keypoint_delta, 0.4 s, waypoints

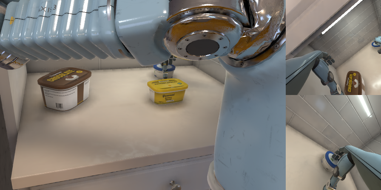R 113 331 1027, 8 99 10, 3 -10 99, 108, tips 16 25 126, 25 153 127, 7 153 127, -11 154 123, -27 154 105. L -192 34 707, 0 100 0, 33 0 -94, 108, tips 16 -23 126, 25 -155 127, 7 -155 127, -11 -156 122, -28 -156 103. Camera 1284, 3 41 91, 100 -7 0

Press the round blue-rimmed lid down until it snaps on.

R500449499501493483500509484t500497499i500501501m500502500r500502500l500502498 L499501503501499500501500500
